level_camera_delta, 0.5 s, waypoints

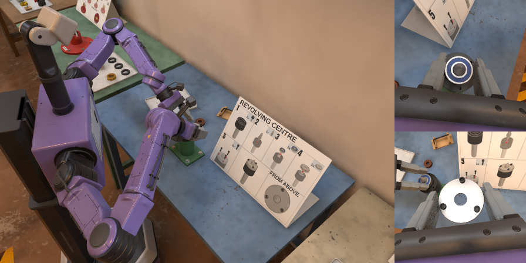R -20 781 784, 41 70 58, 81 0 -58, 73. L -55 903 945, 57 71 -41, -57 -1 -82, 46. Base. Camera 1883, -1 71 70, 100 1 0

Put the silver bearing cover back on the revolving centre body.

R499499500500500500490 L499513500500500500490 B500500500
